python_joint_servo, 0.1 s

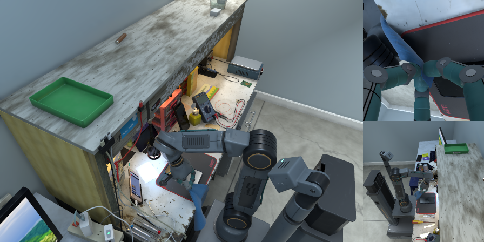R joints -11 -4 114 -38 113 25, 278 40 806, -37 -9 -92, 60 -78 -17, 0, tips 0 -8 144, 7 3 142, -5 0 142. Torso joints 153. Camera 93 568 1689, 30 -67 -68, -89 -45 4
arm.servo_j([-0.196, -0.067, 1.989, -0.657, 1.965, 0.443])
arm.gripper.move(0.000)
arm.move_thumb(0.000, -0.008, 0.144)
arm.move_index(0.007, 0.003, 0.142)
arm.move_middle(-0.005, 0.000, 0.142)
torso.move(0.153)

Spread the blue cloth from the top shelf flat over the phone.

arm.servo_j([-0.196, -0.067, 1.989, -0.656, 1.964, 0.443])
arm.gripper.move(0.031)
arm.move_thumb(0.000, 0.018, 0.124)
arm.move_index(-0.020, -0.012, 0.116)
arm.move_middle(0.026, -0.015, 0.113)
